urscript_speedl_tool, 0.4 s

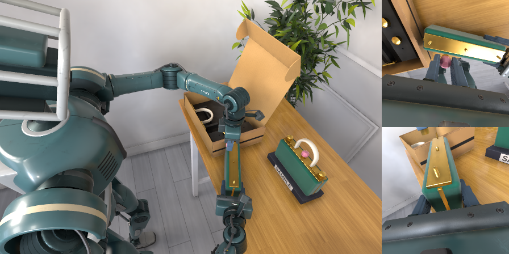R 132 723 383, 12 29 95, 99 0 -12, 52. L 125 630 496, 1 100 -1, -13 0 -99, 22. Base. Camera 777, -2 73 68, 100 2 0

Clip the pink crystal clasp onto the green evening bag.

speedl(in_tool([0.000, 0.000, 0.000, 0.00, 0.00, 0.00]), a=5) # right
rq_move(158) # right
speedl(in_tool([0.037, 0.096, 0.005, 0.00, -0.01, -0.01]), a=5) # left
rq_move(255) # left
set_base([0.000, 0.000, 0.000])
